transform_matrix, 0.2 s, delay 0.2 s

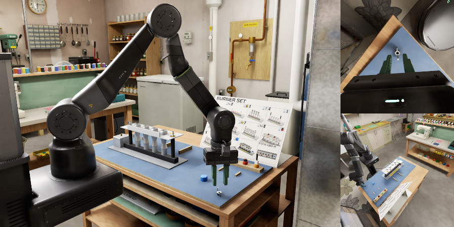R 420 -342 64, 0 0 -100, -76 65 0, 29. Base. Camera -365 -853 524, 71 67 -22, 68 -73 -2
matrix: -0.654 -0.756 -0.003 0.420 -0.756 0.654 0.003 -0.342 0.000 0.004 -1.000 0.064; gripper: 0.029
base: 0.000 0.000 0.000

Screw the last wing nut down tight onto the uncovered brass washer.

matrix: -0.651 -0.759 -0.003 0.420 -0.759 0.651 0.003 -0.341 0.000 0.005 -1.000 0.055
